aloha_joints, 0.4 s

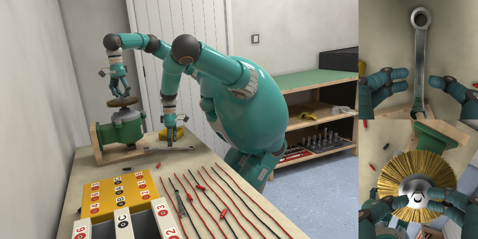R joints 152 35 -105 62 131 -92 116, 550 -1 1066, 0 -1 -100, 44 -90 1, 27, tips 0 -23 130, 12 22 131, -12 21 131. L joints 146 56 -120 132 -85 51 164, 380 95 836, 7 -3 -100, 38 93 0, 30, tips 0 25 130, 12 -23 131, -12 -23 131. Torso joints 379. Base. Camera 613 1166 1282, -25 -92 -29, -95 29 -12
[2.546, 0.979, -2.089, 2.305, -1.480, 0.890, 2.864, 0.24, 0.000, 0.025, 0.130, 0.012, -0.023, 0.131, -0.012, -0.023, 0.131, 2.648, 0.612, -1.832, 1.083, 2.285, -1.602, 2.023, 0.22, 0.000, -0.023, 0.130, 0.012, 0.022, 0.131, -0.012, 0.021, 0.131, 0.379, 0.000, 0.000, 0.000]

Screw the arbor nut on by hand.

[2.544, 0.979, -2.090, 2.304, -1.481, 0.889, 2.864, 0.24, 0.000, 0.024, 0.130, 0.012, -0.023, 0.131, -0.012, -0.023, 0.131, 2.578, 0.628, -1.688, 1.088, 2.169, -1.660, 1.187, 0.22, 0.000, -0.023, 0.130, 0.012, 0.022, 0.131, -0.012, 0.021, 0.131, 0.379, 0.000, 0.000, 0.000]
